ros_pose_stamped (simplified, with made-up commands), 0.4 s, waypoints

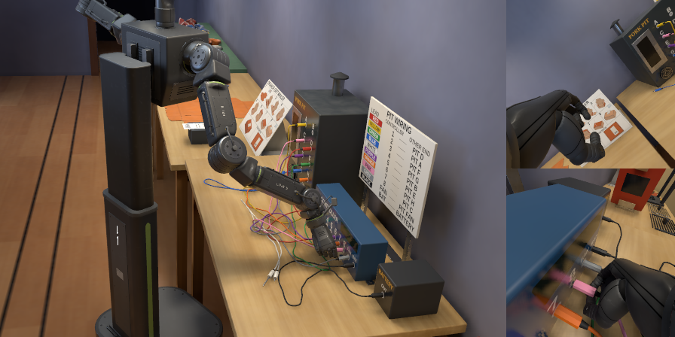R 223 -658 29, 47 -3 -88, -49 -84 -23, 0, tips 12 35 90, 16 41 92, 5 38 51, -9 36 47, -18 35 43. L 398 298 354, 29 -17 -94, -81 47 -34, 13, tips 14 -22 90, 14 -58 92, 5 -37 62, -8 -34 55, -18 -33 50. Base. Camera -1005 -1518 994, 64 65 -42, 73 -68 5
right_pose: {position: {x: 0.2232, y: -0.6583, z: 0.0294}, orientation: {x: -0.929, y: 0.276, z: -0.239, w: 0.055}}
right_gripper: {position: 0.0000}
right_thumb: {thumb_x: 0.0121, thumb_y: 0.0347, thumb_z: 0.0901}
right_index: {index_x: 0.0162, index_y: 0.0409, index_z: 0.0918}
right_middle: {middle_x: 0.0050, middle_y: 0.0381, middle_z: 0.0508}
right_ring: {ring_x: -0.0089, ring_y: 0.0357, ring_z: 0.0470}
right_little: {little_x: -0.0184, little_y: 0.0354, little_z: 0.0426}
left_pose: {position: {x: 0.3975, y: 0.2983, z: 0.3542}, orientation: {x: -0.492, y: 0.853, z: -0.149, w: 0.086}}
left_gripper: {position: 0.0131}
left_thumb: {thumb_x: 0.0143, thumb_y: -0.0215, thumb_z: 0.0905}
left_index: {index_x: 0.0143, index_y: -0.0576, index_z: 0.0916}
left_middle: {middle_x: 0.0054, middle_y: -0.0367, middle_z: 0.0622}
left_ring: {ring_x: -0.0080, ring_y: -0.0340, ring_z: 0.0551}
left_little: {little_x: -0.0178, little_y: -0.0329, little_z: 0.0503}
base: {forward: 0.0000, left: 0.0000, turn_left: 0.000}

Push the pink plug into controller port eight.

right_pose: {position: {x: 0.2286, y: -0.6622, z: 0.0314}, orientation: {x: -0.939, y: 0.259, z: -0.225, w: -0.006}}
right_gripper: {position: 0.0002}
right_thumb: {thumb_x: 0.0172, thumb_y: 0.0500, thumb_z: 0.0797}
right_index: {index_x: 0.0202, index_y: 0.0256, index_z: 0.0784}
right_middle: {middle_x: 0.0052, middle_y: 0.0375, middle_z: 0.0527}
right_ring: {ring_x: -0.0091, ring_y: 0.0358, ring_z: 0.0470}
right_little: {little_x: -0.0181, little_y: 0.0354, little_z: 0.0425}
left_pose: {position: {x: 0.3989, y: 0.2985, z: 0.3537}, orientation: {x: -0.492, y: 0.854, z: -0.148, w: 0.085}}
left_gripper: {position: 0.0134}
left_thumb: {thumb_x: 0.0144, thumb_y: -0.0214, thumb_z: 0.0905}
left_index: {index_x: 0.0143, index_y: -0.0579, index_z: 0.0916}
left_middle: {middle_x: 0.0054, middle_y: -0.0364, middle_z: 0.0620}
left_ring: {ring_x: -0.0080, ring_y: -0.0339, ring_z: 0.0548}
left_little: {little_x: -0.0177, little_y: -0.0330, little_z: 0.0503}
